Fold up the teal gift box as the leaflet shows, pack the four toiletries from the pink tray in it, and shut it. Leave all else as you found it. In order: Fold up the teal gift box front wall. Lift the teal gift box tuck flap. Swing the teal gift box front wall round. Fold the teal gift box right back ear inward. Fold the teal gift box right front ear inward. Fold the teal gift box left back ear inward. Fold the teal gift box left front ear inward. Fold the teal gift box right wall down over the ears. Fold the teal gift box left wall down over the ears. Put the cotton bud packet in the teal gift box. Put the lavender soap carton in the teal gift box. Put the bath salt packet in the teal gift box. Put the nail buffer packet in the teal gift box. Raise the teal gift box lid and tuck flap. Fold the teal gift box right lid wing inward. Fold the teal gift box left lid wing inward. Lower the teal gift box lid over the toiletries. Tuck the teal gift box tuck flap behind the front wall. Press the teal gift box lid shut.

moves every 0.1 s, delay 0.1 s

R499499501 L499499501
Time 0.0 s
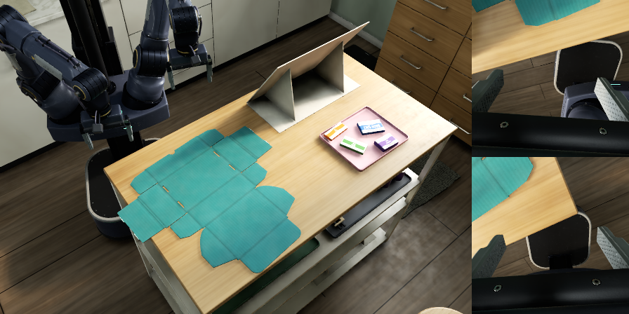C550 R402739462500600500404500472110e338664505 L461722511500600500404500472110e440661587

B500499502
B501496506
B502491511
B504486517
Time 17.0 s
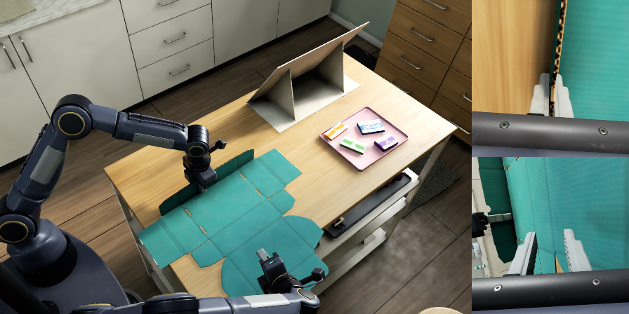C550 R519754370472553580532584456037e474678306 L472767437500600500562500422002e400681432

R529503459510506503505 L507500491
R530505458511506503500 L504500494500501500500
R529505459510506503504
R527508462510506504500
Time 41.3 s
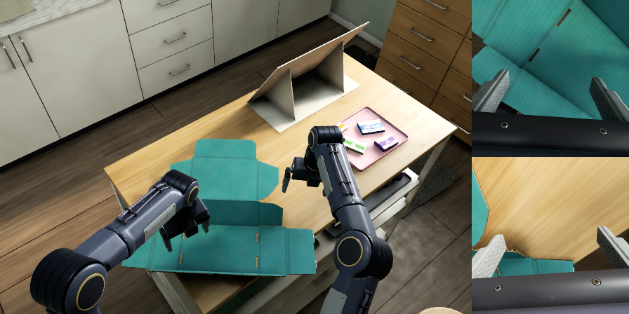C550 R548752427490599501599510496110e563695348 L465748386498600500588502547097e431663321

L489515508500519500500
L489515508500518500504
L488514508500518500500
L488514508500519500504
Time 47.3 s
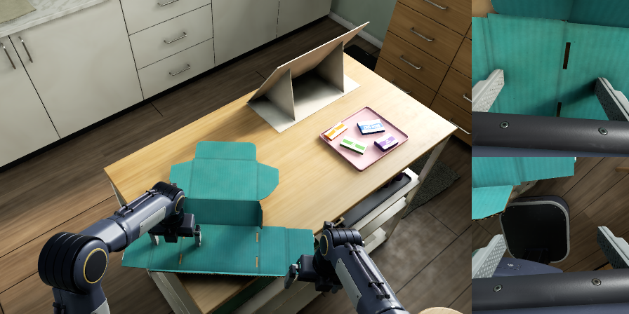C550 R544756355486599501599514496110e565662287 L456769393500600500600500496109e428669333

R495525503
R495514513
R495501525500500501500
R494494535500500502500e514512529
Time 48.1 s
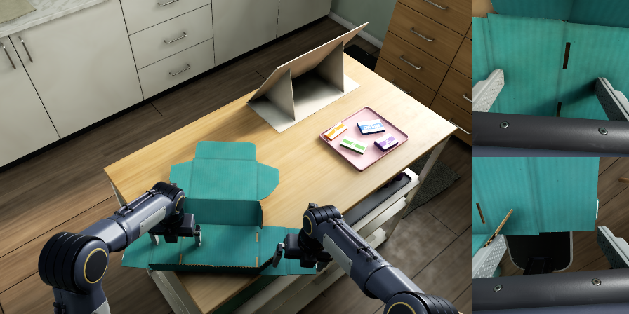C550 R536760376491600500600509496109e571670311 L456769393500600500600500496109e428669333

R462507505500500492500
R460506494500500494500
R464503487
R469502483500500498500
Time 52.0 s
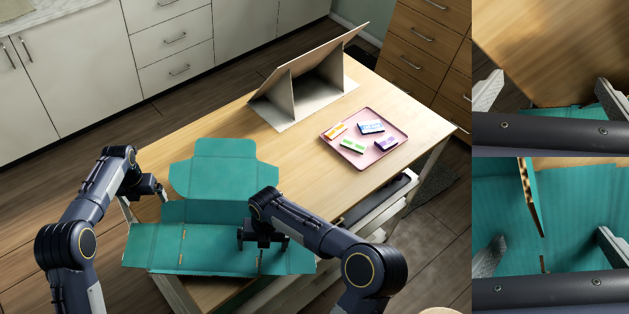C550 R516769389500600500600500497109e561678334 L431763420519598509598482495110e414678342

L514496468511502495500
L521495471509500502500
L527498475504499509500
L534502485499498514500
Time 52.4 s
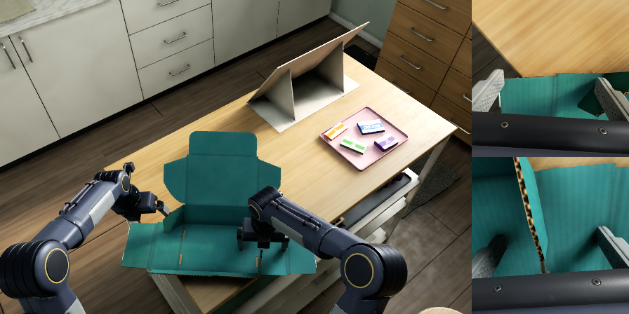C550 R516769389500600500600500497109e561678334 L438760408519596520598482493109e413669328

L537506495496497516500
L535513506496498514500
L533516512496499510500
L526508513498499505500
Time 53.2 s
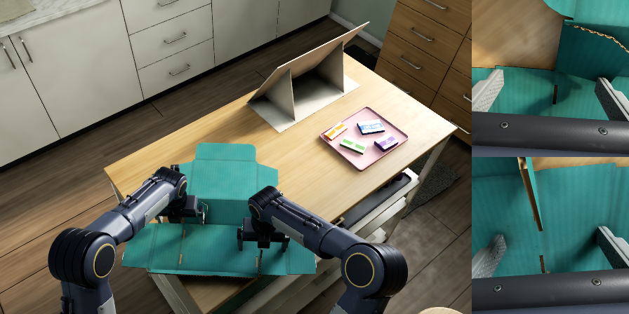C550 R516769389500600500600500497109e561678334 L458763403501599511600499496110e429669332

L480485452492500500500
L469484459494500499500
L462483467496500497500
L457482469496500496500
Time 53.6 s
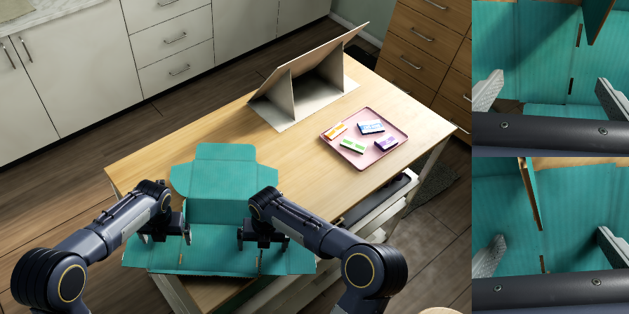C550 R516769389500600500600500497109e561678334 L446756386503600503600497496110e419663319

L458482468497500496500
L462485466498500496500
L467489462499500495500
L474497457499500495500
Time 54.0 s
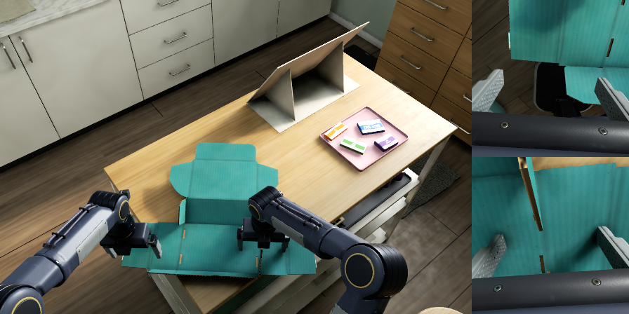C550 R516769389500600500600500497109e561678334 L430750371510600500599490496110e408660301

L481504457499500495500
L490505472
L497502490
hold
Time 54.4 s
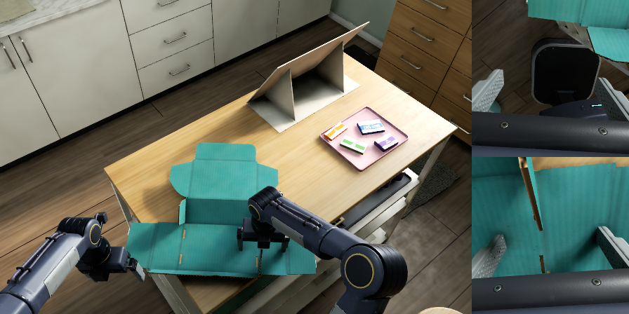C550 R516769389500600500600500497109e561679334 L425751359515599500599485496110e404660290

hold
hold
L502511500
L504523500
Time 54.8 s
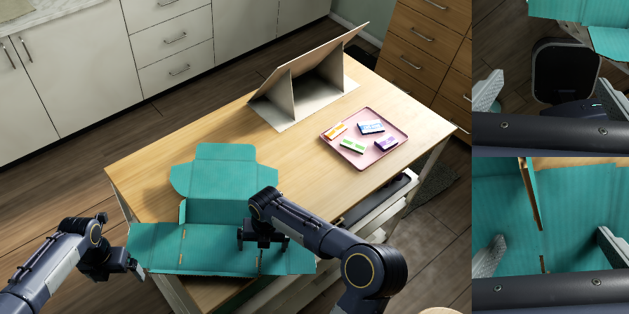C550 R516769389500600500600500497109e561678334 L425753359514599499599486496110e404660291

L504529501
L505527503
L506514513
L507500525501500499500
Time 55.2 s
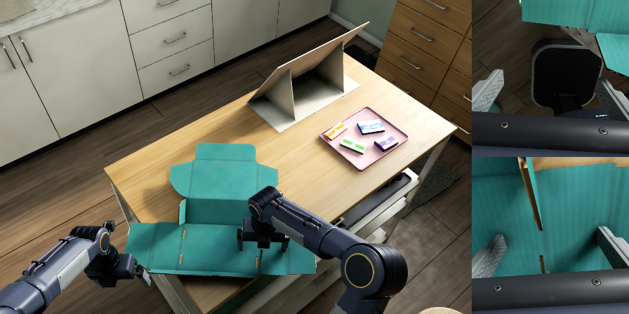C550 R516769389500600500600500497109e561678334 L427763361514599499599486496110e407661299

L509492534501500498500
L512492537
L518495535500500505500
L524499529501500511500
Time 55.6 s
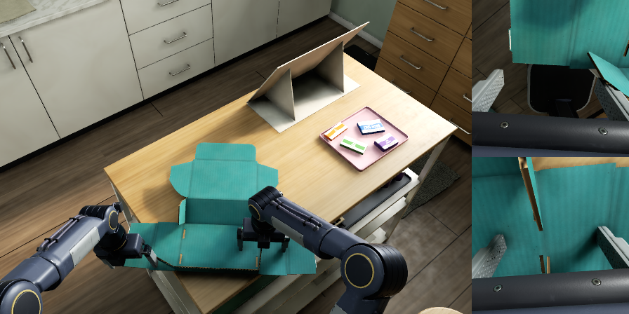C550 R516769389500600500600500497109e561678334 L432761376514599499599486496110e411662311

L533502517501500511500
L539507503500500508500
L538507490500500505500
L535503484501501503500
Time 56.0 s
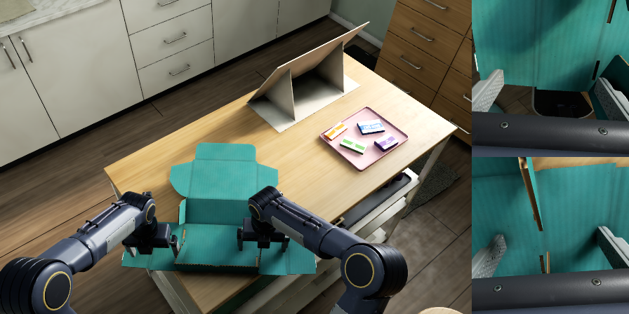C550 R516769389500600500600500497109e561678334 L447762379502600499600498496109e420663318

L529502481501500502500
L522502486
L513495509
L507486532
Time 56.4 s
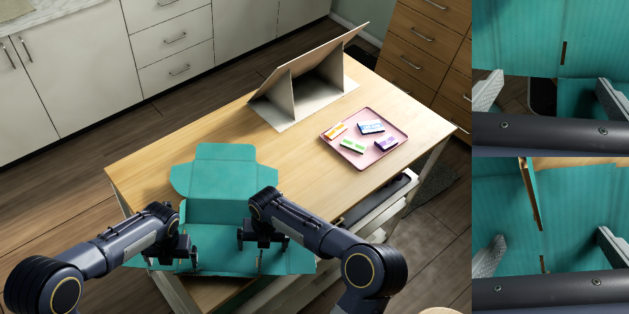C550 R516769389500600500600500497109e561679334 L457762377500600500600500497110e424662319

L503474538
L501464532500501500500
L499462521500502500500
L498467513500505500500
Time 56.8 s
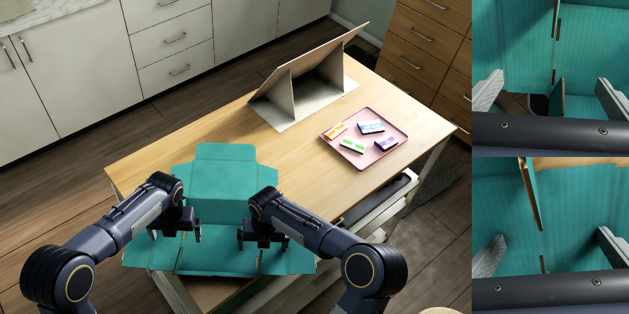C550 R516769389500600500600500497109e561678334 L457749390500600500600500495110e426664323

L499478509500511500500
L500490508500516500500
L500497507500518499500
L500499507500519499500
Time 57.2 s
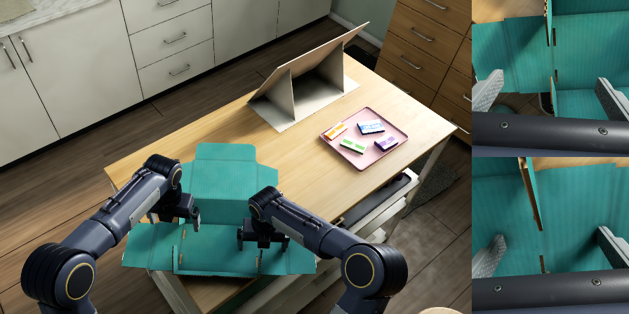C550 R516769389500600500600500497109e561678334 L457743394501600499597499475110e425665325

L500500507499519500500
L500501507499519500500
L501501507500519499500
L501500507500519499500
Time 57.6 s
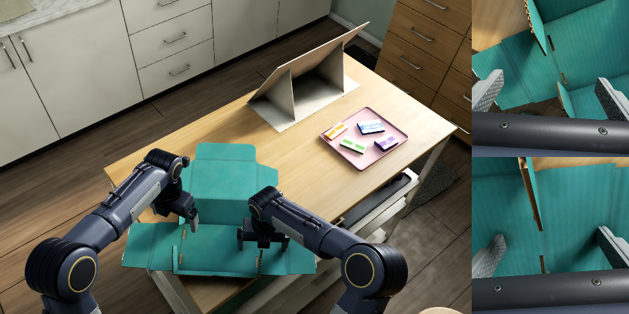C550 R516769389500600500600500497109e561678334 L457743397501600498586498448110e425667329

L500500507500519500500
L500500507500518500500
L500500506499518500500
L500500507499519499500
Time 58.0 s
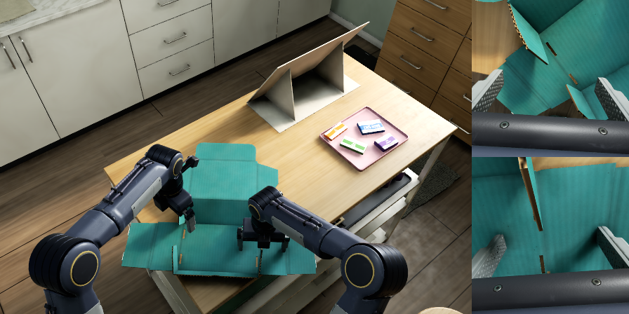C550 R516769389500600500600500497109e561678334 L458743400501600497568497427110e425669332

L501500507500519499500
L501500507500519500500
L501500507500519500500
L500500507500518499500
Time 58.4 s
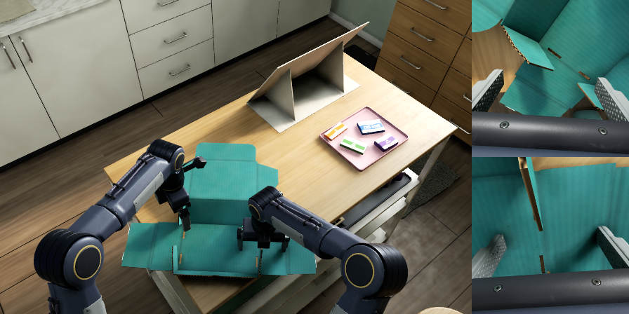C550 R516769389500600500600500497109e561678334 L458743404501600496544496410110e425672336

L500500507500518499500
L500500507499519500500
L500500507499519500500
L500500507500519499500
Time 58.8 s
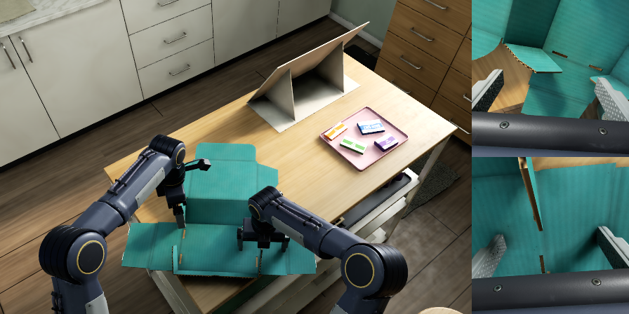C550 R516769389500600500600500497109e561678334 L458743407500600495522495402110e425674339

L500500507500519499500
L500500506500517500500
L500500503500511500500
hold
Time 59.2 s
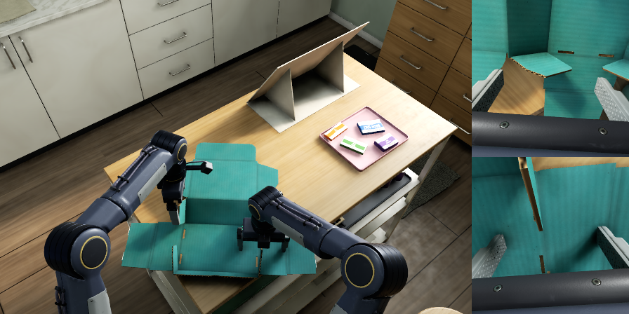C550 R516769389500600500600500497109e561678334 L458744410500600495495495400110e425677342

L500500500
hold
L500502499
L500510495498500500500
L499518490496501500500
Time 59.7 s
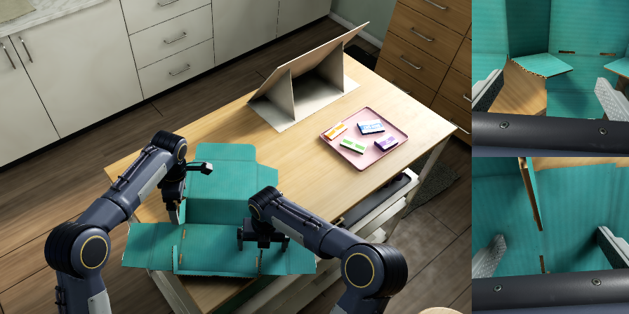C550 R516769389500600500600500497109e561678334 L458745409500600494494494400110e425677343

L499515485496501501500
L499506481496500501500
L500497478496500500500
L499493475494500500500
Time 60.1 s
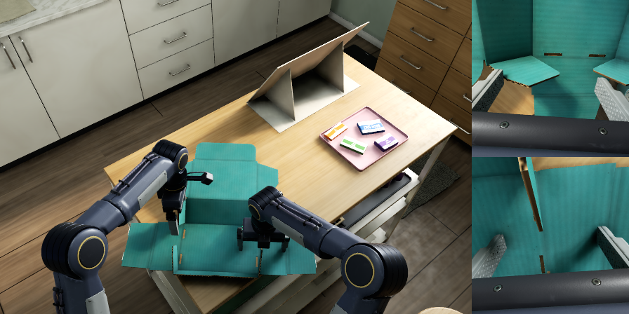C550 R516769389500600500600500497109e561678334 L458749402499599488494488401110e423675340

L499496472493500500500
L499499472492500501500
L499503472492500501500
L499506475493500500500
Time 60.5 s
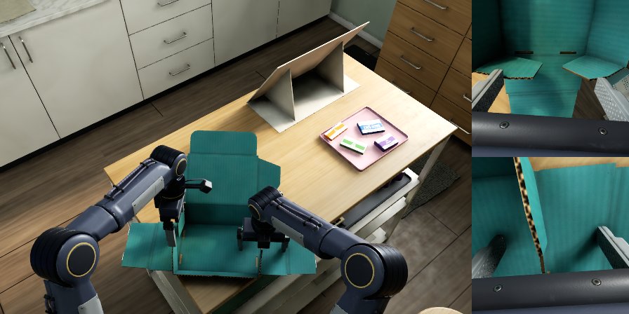C550 R516769389500600500600500497109e561678334 L458747391498598480494480402110e421672336

L499509484501500500500
L499510495509500499474
L499510503509501499500
L500509508505501500460
